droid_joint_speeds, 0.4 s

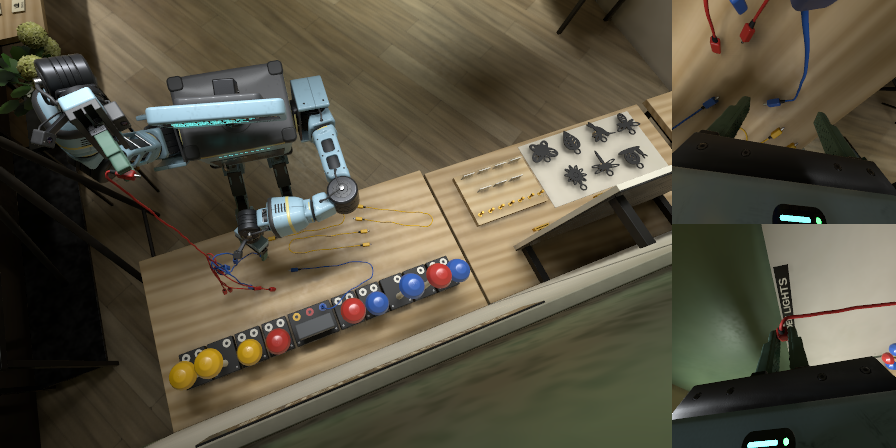R joints 164 17 -45 55 63 -80 107, 497 -145 1678, 92 39 -4, -1 -7 -100, 13. L joints 120 9 -100 104 86 -75 45, 420 -54 907, 10 -11 -99, -77 -63 -1, 90. Torso joints 412. Base. Camera 848 85 2208, -33 13 -94, 24 97 5

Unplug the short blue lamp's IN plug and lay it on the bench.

[0.01, -0.01, 0.00, -0.01, 0.00, 0.00, 0.00, 1.00, -0.02, 0.53, 0.14, 0.75, -0.82, 0.53, 0.18, 0.18, 0.000, 0.000, 0.000, 0.000]
